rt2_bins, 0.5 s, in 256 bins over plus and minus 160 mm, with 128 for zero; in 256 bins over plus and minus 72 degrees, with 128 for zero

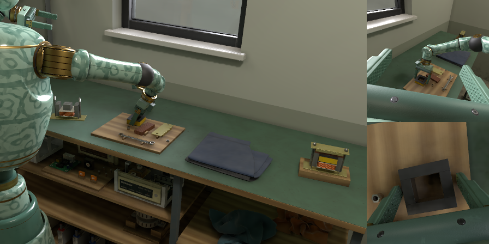R 551 -331 31, 1 42 -91, 100 -5 -1, 88. L 400 -11 471, 38 -91 -18, -92 -35 -15, 110. Base. Camera -1065 -927 815, 89 20 -42, 25 -97 7

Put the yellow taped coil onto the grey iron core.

0 127 128 128 128 128 128 112 128 128 128 128 128 128 0 128 128 128
